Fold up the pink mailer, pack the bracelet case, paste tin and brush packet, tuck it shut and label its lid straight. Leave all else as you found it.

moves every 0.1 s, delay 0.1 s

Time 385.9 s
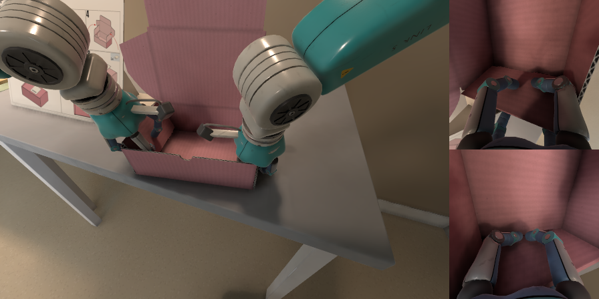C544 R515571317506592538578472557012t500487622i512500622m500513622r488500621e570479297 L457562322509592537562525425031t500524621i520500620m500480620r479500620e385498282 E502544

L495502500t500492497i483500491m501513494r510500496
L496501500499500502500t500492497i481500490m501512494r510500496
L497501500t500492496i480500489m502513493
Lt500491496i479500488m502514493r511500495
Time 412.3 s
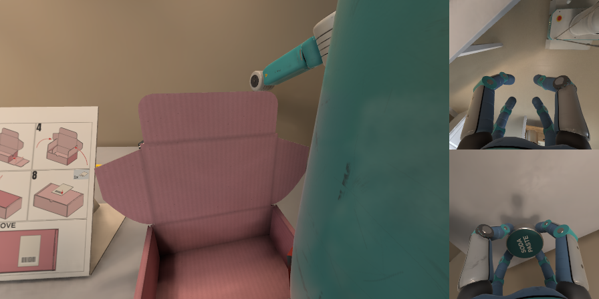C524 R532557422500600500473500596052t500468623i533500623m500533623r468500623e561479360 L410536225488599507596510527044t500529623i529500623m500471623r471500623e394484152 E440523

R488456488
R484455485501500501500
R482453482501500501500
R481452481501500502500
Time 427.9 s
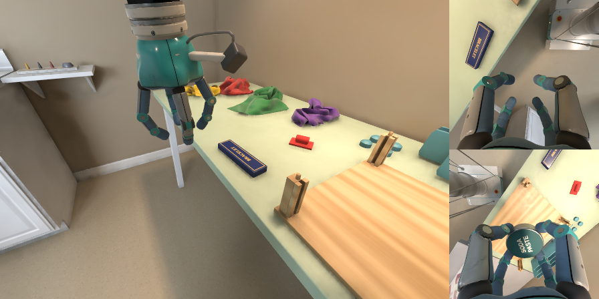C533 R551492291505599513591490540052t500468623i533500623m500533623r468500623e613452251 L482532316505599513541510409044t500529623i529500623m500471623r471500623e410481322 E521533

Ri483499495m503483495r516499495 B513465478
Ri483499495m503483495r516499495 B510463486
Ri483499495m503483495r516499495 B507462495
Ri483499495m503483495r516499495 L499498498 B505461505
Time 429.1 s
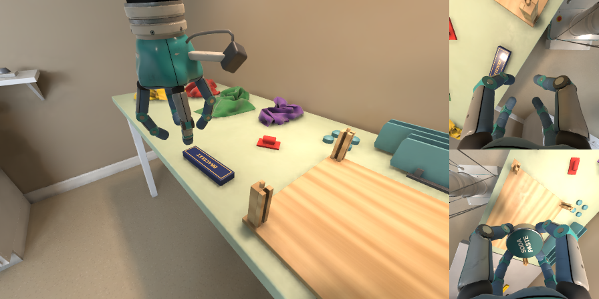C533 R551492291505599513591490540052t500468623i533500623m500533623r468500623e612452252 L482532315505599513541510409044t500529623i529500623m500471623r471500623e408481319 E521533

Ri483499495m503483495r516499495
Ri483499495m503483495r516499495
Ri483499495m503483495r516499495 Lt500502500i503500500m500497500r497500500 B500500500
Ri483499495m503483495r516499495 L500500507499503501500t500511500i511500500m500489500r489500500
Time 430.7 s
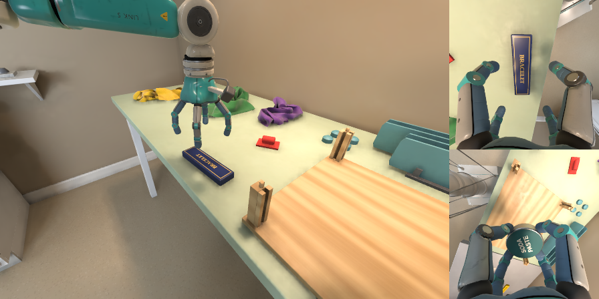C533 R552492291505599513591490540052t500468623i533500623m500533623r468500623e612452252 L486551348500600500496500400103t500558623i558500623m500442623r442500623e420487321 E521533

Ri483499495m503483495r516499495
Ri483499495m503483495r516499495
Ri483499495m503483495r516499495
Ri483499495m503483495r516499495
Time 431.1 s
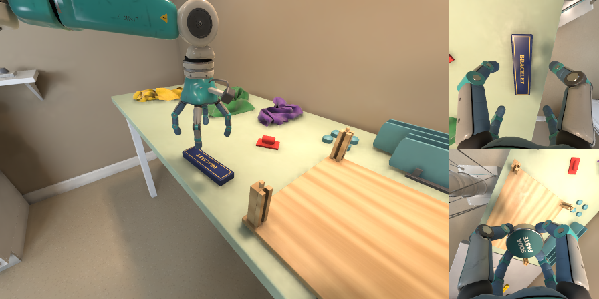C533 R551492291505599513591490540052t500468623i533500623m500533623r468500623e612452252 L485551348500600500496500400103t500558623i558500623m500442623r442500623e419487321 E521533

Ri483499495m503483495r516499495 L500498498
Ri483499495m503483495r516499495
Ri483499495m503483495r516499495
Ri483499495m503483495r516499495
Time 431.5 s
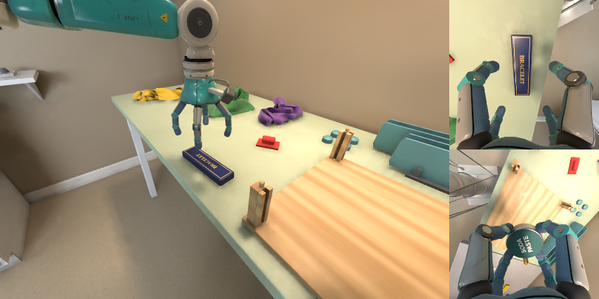C533 R551492291505599513591490540052t500468623i533500623m500533623r468500623e612452252 L485551348500600500496500400103t500558623i558500623m500442623r442500623e419487321 E521533

Ri483499495m503483495r516499495
Ri483499495m503483495r516499495 L500501500
Ri483499495m503483495r516499495 L500510500
Ri483499495m503483495r516499495 L501520500
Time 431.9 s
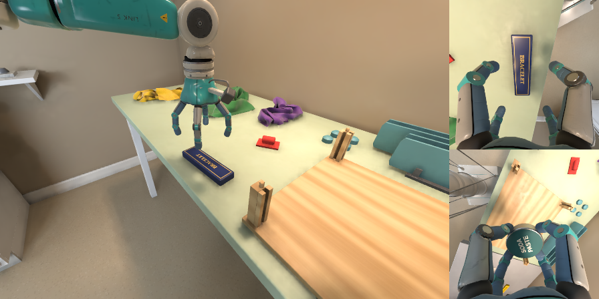C533 R551492291505599513591490540052t500468623i533500623m500533623r468500623e612452252 L486551348500600500496500400103t500558623i558500623m500442623r442500623e420488321 E521533

Ri483499495m503483495r516499495 L502528500
Ri483499495m503483495r516499495 L502531501
Ri483499495m503483495r516499495 L501533500
Ri483499495m503483495r516499495 L499531499
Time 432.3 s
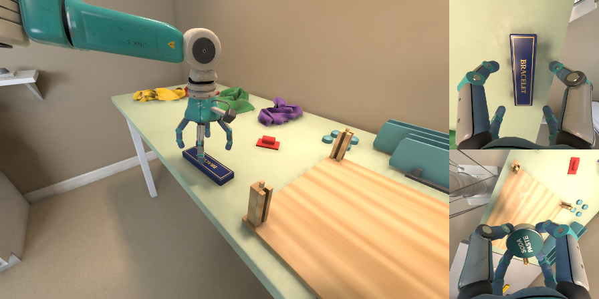C533 R551492291505599513591490540052t500468623i533500623m500533623r468500623e612452252 L486564349500600500496500400103t500558623i558500623m500442623r442500623e423495319 E521533

Ri483499495m503483495r516499495 L499525499
Ri483499495m503483494r516499495 L500517500
Ri483499495m503483494r516499495 L500508499
Rt500512496i483499495m503483495r516499495
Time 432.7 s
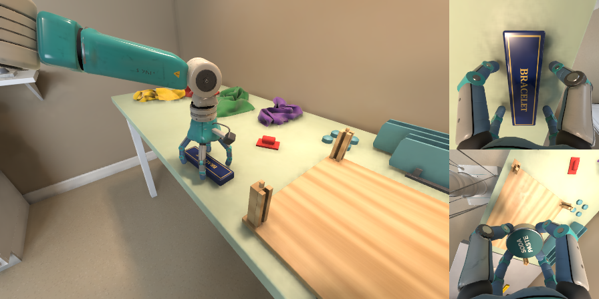C533 R551492291505599513591490540052t500468623i533500623m500533623r468500623e612452252 L486575349500600500496500400103t500558623i558500623m500442623r442500623e425499318 E521533

Ri483499495m503483495r516499495
Ri483499495m503483495r516499495 Lt500495500i496500500m500505500r504500500
Ri483499495m503483495r516499495
Ri483499495m503483495r516499495 Li496500500m500505500
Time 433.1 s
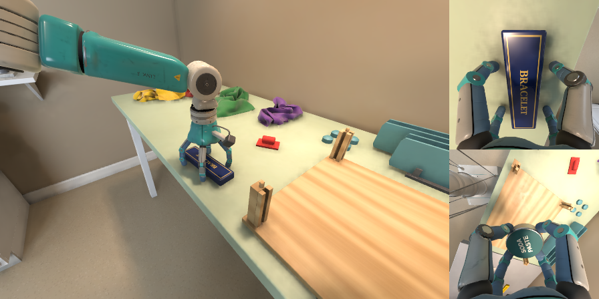C533 R551492291505599513591490540052t500468623i533500623m500533623r468500623e612452252 L486575349500600500496500400099t500556623i557500623m500444623r443500623e425499318 E521533

Ri483499495m503483495r516499495 Lt500498500i495500500m500505500r504500500
Ri483499495m503483495r516499495 Lm500505500r504500500
Ri483499495m503483495r516499495 Lt500498500i495500500m500505500r504500500
Ri483499495m503483495r516499495 Lt500497500i495500500m500505500r504500500
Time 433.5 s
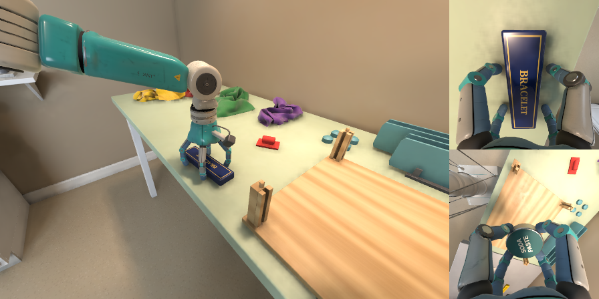C533 R551492291505599513591490540052t500468623i533500623m500533623r468500623e612452252 L486575349500600500496500400090t500553623i552500623m500449623r448500623e425499318 E521533

Ri483499495m503483495r516499495 Lt500497500i495500500m500505500r504500500
Ri483499495m503483495r515499495 Lt500497500i495500500m500505500r504500500
Ri483499495m503483495r515499495 Lt500497500i495500500m500505500r505500500
Ri483499495m503483495r515499495 Lt500497500i495500500m500505500r505500500
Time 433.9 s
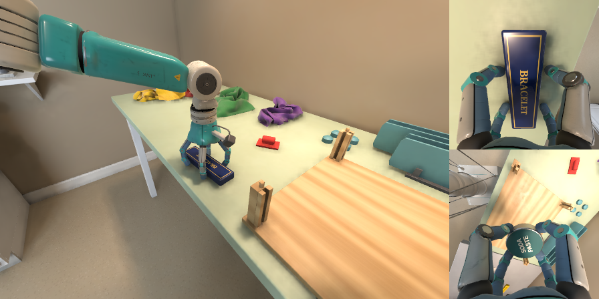C533 R551492291505599513591490540052t500468623i533500623m500533623r468500623e612452252 L486575349500600500496500400082t500550623i547500623m500455623r452500623e425499318 E521533

Ri483499495m503483495r515499495 Lt500497500i495500500m500505500r505500500
Ri483499495m503483495r515499495 Lt500496500i495500500m500505500r505500500
Ri483499495m503483495r515499495 Lt500496500i495500500m500505500r505500500
Rt500513496i483499495m503483495r515499495 Lt500496500i495500500m500500501r500500499
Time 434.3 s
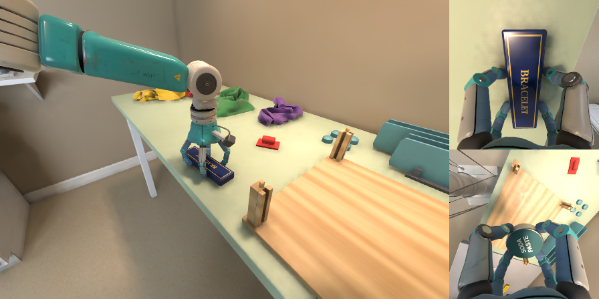C533 R551492291505599513591490540052t500468623i533500623m500533623r468500623e612452252 L486575349500600500496500400073t500546623i541500623m500459623r457500623e425499318 E521533

Ri483499495m503483495r515499495 Lt500495500i495500500m500499500
Ri483499495m503483495r515499495 Lt500499500i498500500m500502500r502500500
Ri483499495m503483495r515499495 Lt500495499i492500498m500511498r511500499
Ri483499495m503483495r515499495 Lt500490498i485500496m500517496r518500497
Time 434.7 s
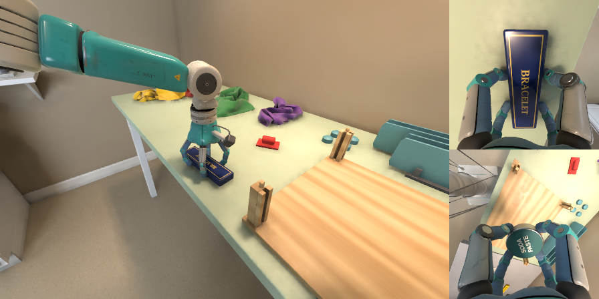C533 R551492291505599513591490540052t500468623i533500623m500533623r468500623e612452252 L486575349500600500496500400071t500544624i539500623m500459623r456500623e425499318 E521533

Ri483499495m503483495r515499495 Lt500487497i482500495m500518495r519500496
Ri483499495m504483495r515499495 Lt500488498i483500496m500517496
Ri483499495m504483495r515499495
Ri482499495m504483495r515499495
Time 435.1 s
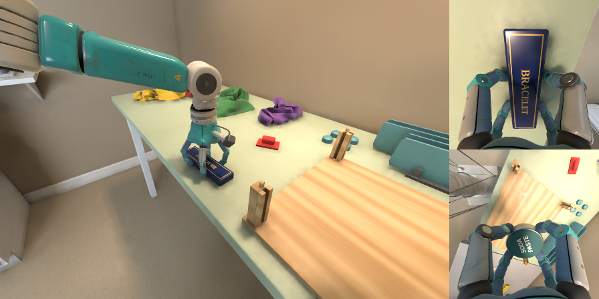C533 R551492291505599513591490540052t500468623i533500623m500533623r468500623e612452252 L486575349500600500496500400066t500542623i537500623m500462623r459500623e425499318 E521533

Ri482499495m504483495r515499495
Ri482499495m504483495r515499495
Ri482499495m504483495r515499495
Ri482499495m504483495r515499495
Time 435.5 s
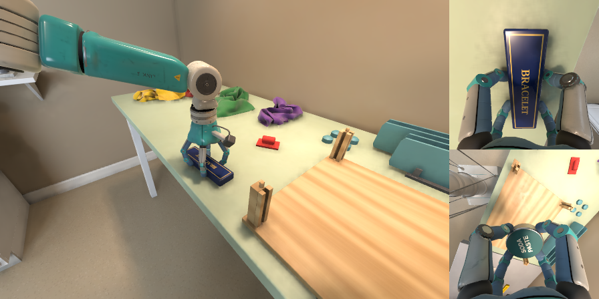C533 R551492291505599513591490540052t500468623i533500623m500533623r468500623e612452252 L486575349500600500496500400066t500542623i537500623m500462623r459500623e425499318 E521533

Ri482499495m504483495r515499496 L500493499
Ri482499495m504483495r515499496 L500482499
Ri482499495m504483495r515499496 L500470500
Ri482499495m504483495r515499495 L499459500
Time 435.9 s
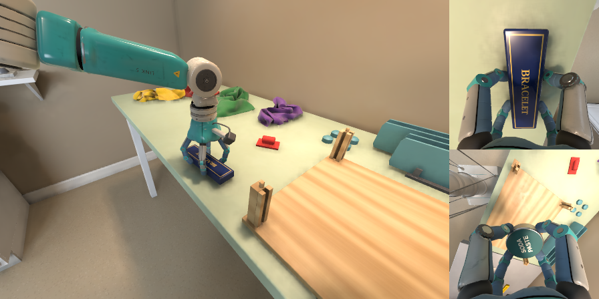C533 R551492291505599513591490540052t500468623i533500623m500533623r468500623e612452252 L487570349500600500496500400066t500542623i537500623m500462623r459500623e423496319 E521533

Ri482499495m504483495r515499495 L500452499500499500500
Ri482499495m504483495r515499496 L500450497
Ri482499495m504483495r515499496 L499453491501497499500
Ri482499495m504483495r515499496 L498459480502492499500
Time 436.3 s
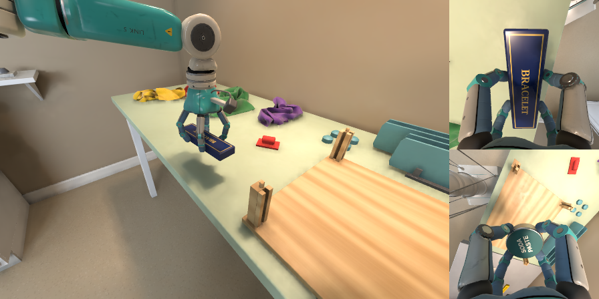C533 R551492291505599513591490540052t500468623i533500623m500533623r468500623e612452252 L486551348500600500497500400066t500542623i537500623m500462623r459500623e419486321 E521533

Ri482499494m504483495r515499495 L496466469503487498500
Ri482499494m504483495r515499495 L494474460504483498500
Ri482499494m504483495r515499495 L494480456505482497500
Ri483499495m504483495r515499496 L494483455505482497500
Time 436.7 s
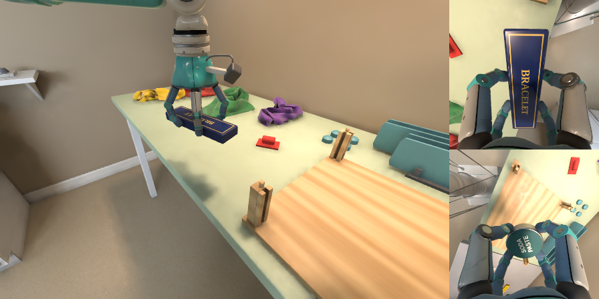C533 R551492291505599513591490540052t500468623i533500623m500533623r468500623e612452252 L484538334502600506518506402066t500542623i537500623m500462623r459500623e411481320 E521533

Ri483499495m504483495r515499496 L495485459504483496500
Ri483499495m504483495r515499496 L495488466503486497500
Ri482499495m504483495r515499496 L497491476502490498500i484501496m499516496r517501496
Ri482499494m504483495r515499495 L498494488i484501496m499516496r517501496
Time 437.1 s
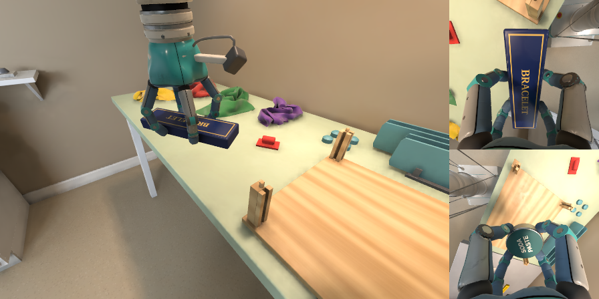C533 R551492291505599513591490540052t500468623i533500623m500533623r468500623e612452252 L482532318505599513539510409066t500542623i537500623m500462623r459500623e408480320 E521533

Ri482499494m504483495r515499495 Li484501497m499516497r517501497
Ri483499494m504483495r515499495 Li484501497m499516497r517501497
Ri483499495m504483495r515499496 Li484501496m499516497r517502497
Ri483499495m504483495r515499496 Li484502496m499516496r517502497 B499500501
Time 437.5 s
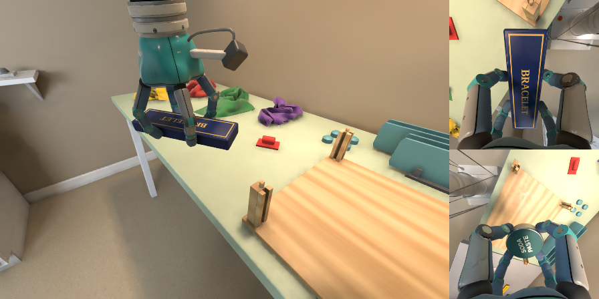C533 R551492291505599513591490540052t500468623i533500623m500533623r468500623e612452252 L482532317505599513542510410066t500542623i537500623m500462623r459500623e408479320 E521533

Ri483499495m504483495r515499496 Li484502496m499516496r517502497 B496500506
Ri483499495m504483495r515499496 Li484502496m499516496r517502497 B492500515
Ri483499495m504483495r515499496 L499498498i484502496m498516496r517502497 B487500524
Ri483499494m504483495r515499495 Li484502496m498516496r517502497 B481501532
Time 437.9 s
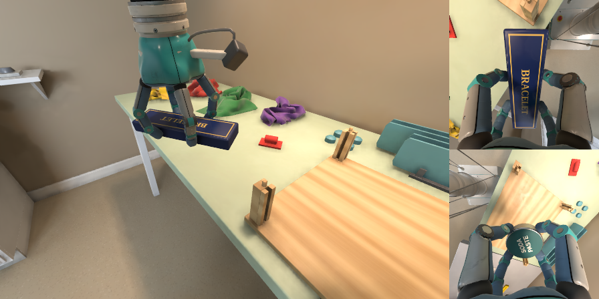C533 R551492291505599513591490540052t500468623i533500623m500533623r468500623e611452252 L482532317505599513541510409066t500542623i537500623m500462623r459500623e406479317 E521533

R499498498i482499494m504483495r515499495 L499498498i484502496m498516496r517502496 B477501541
Ri483499494m504483495r515499495 L499498498i484502496m498516496r517502496 B473502551
R499499500i483499495m504483495r515499496 Li484502496m498516496r517502496 B468503561
Ri483499495m504483495r515499496 L499499499500499500500i484502496m498516496r517502497 B464504572
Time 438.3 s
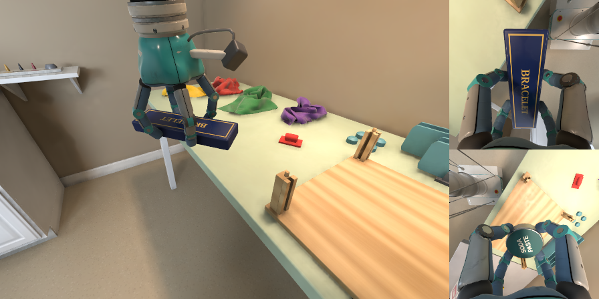C533 R551492291505599513591490541052t500468623i533500623m500533623r468500623e611452252 L482532317505599513541510409066t500542623i537500623m500462623r459500623e406479316 E521533

R499498498i483499495m504483495r515499496 Li484502496m498516496r517502497 B461504585
Ri483499495m504483495r515499496 Li484502496m498516496r517502497 B459504595
R499499501i483499495m504483495r515499496 Li484502496m498516496r517502497 B457505603
Ri483499495m504483495r515499496 L499499501i484502496m498516496r517502496 B455506608
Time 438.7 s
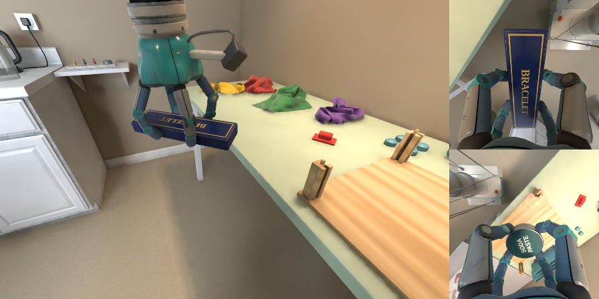C533 R551492291505599513591490540052t500468623i533500623m500533623r468500623e610452254 L482532317505599513542510410066t500542623i537500623m500462623r459500623e404480315 E521533

Ri482499494m504483495r515499495 L499498499i484502496m498516496r517502496 B453507609
R500498499i482499495m504483495r515499495 Li484502496m498516496r517502496 B452509609
R500498499500499500500t500512496i483499495m504483495r515499495 Li484502496m498516496r517502497 B452511609
Ri483499495m504483495r515499495 Li484502496m498516496r517502497 B453512610
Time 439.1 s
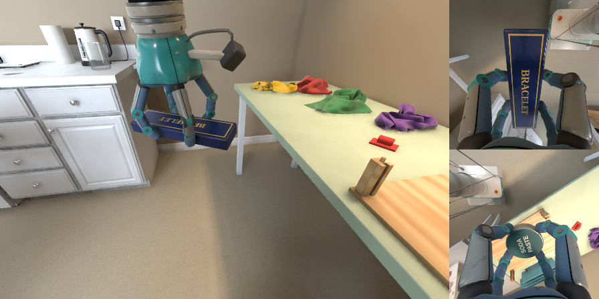C533 R551492291505599513591490541052t500468623i533500623m500533623r468500623e610452254 L481532317505599513542510410066t500542623i537500623m500462623r459500623e404480315 E521533

R500499500i482499495m504483495r515499496 Li484502496m498516496r517502496 B454514609
Rt500513496i482499495m504483495r515499496 Li484502496m498516496r517502496 B455516605
Ri482499494m504483495r515499495 Li484502496m498516496r517502496 B456518600
Ri482499494m504483495r515499495 Li484502496m498516496r517502496 B459520596
